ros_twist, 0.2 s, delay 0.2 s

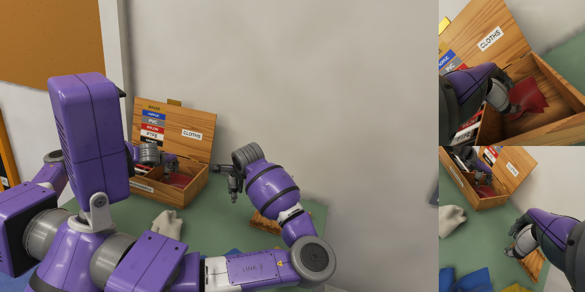R 490 -202 202, 0 -1 -100, 90 43 0, 30, tips 15 24 124, 21 69 125, 4 69 125, -12 70 122. L 652 121 89, 23 1 -97, -97 -6 -23, 44, tips 15 -17 125, 21 -76 125, 4 -76 125, -13 -77 121. Base. Camera -283 -438 787, 83 32 -46, 39 -92 6

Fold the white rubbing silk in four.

right_twist: {linear: {x: 0.000, y: 0.000, z: 0.000}, angular: {x: 0.00, y: 0.00, z: 0.00}}
right_gripper: {position: 0.030}
right_thumb: {thumb_x: 0.000, thumb_y: 0.000, thumb_z: 0.000}
right_index: {index_x: 0.000, index_y: 0.000, index_z: 0.000}
right_middle: {middle_x: 0.000, middle_y: 0.000, middle_z: 0.000}
right_ring: {ring_x: 0.000, ring_y: 0.000, ring_z: 0.000}
left_twist: {linear: {x: -0.057, y: 0.006, z: 0.093}, angular: {x: -0.02, y: 0.24, z: -0.05}}
left_gripper: {position: 0.044}
left_thumb: {thumb_x: 0.000, thumb_y: 0.000, thumb_z: 0.000}
left_index: {index_x: 0.000, index_y: 0.000, index_z: 0.000}
left_middle: {middle_x: 0.000, middle_y: 0.000, middle_z: 0.000}
left_ring: {ring_x: 0.000, ring_y: 0.000, ring_z: 0.000}
cmd_vel: {linear: {x: 0.000, y: 0.000}, angular: {z: 0.00}}
